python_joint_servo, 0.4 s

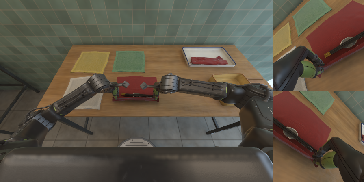R joints 62 42 -84 123 40 -87 81, 394 -120 49, -21 -1 -98, 98 -1 -21, 0, tips 16 38 126, 25 48 125, 8 50 126, -10 43 56, -22 42 51. L joints 34 36 -51 122 31 -96 60, 399 125 47, -22 -4 -98, -98 0 22, 0, tips 16 -39 125, 25 -50 125, 7 -50 126, -10 -43 56, -22 -42 51. Torso joints 450. Base. Head 0 57. Camera 92 0 585, 54 0 -84, 0 -100 0
right.servo_j([1.073, 0.733, -1.469, 2.143, 0.702, -1.511, 1.408])
right.gripper.move(0.000)
right.move_thumb(0.016, 0.038, 0.126)
right.move_index(0.025, 0.048, 0.125)
right.move_middle(0.008, 0.050, 0.126)
right.move_ring(-0.010, 0.043, 0.056)
right.move_little(-0.022, 0.042, 0.051)
left.servo_j([0.595, 0.630, -0.896, 2.133, 0.535, -1.670, 1.047])
left.gripper.move(0.000)
left.move_thumb(0.016, -0.039, 0.125)
left.move_index(0.025, -0.050, 0.125)
left.move_middle(0.007, -0.050, 0.126)
left.move_ring(-0.010, -0.043, 0.056)
left.move_little(-0.022, -0.042, 0.051)
torso.move(0.450)
base.move(0.000, 0.000, 0.000)
head.move(-0.002, 0.999)

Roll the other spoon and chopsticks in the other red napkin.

right.servo_j([1.124, 0.708, -1.459, 2.037, 0.843, -1.486, 1.331])
right.gripper.move(0.001)
right.move_thumb(0.017, 0.061, 0.117)
right.move_index(0.021, 0.040, 0.122)
right.move_middle(0.005, 0.039, 0.121)
right.move_ring(-0.010, 0.042, 0.056)
right.move_little(-0.021, 0.041, 0.051)
left.servo_j([0.650, 0.591, -0.871, 2.024, 0.632, -1.694, 0.992])
left.move_thumb(0.017, -0.060, 0.117)
left.move_index(0.022, -0.041, 0.122)
left.move_middle(0.006, -0.042, 0.121)
left.move_little(-0.021, -0.041, 0.051)
